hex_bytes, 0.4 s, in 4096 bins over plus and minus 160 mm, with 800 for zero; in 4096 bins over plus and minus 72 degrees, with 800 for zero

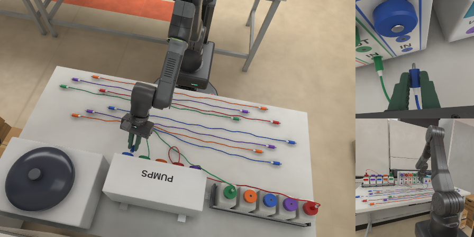R -118 887 339, -19 85 -50, -93 0 36, 14. Base. Camera 972, 5 89 46, 100 -6 0

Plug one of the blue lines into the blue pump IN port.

7B57D39FC8817FE732FFF800800800
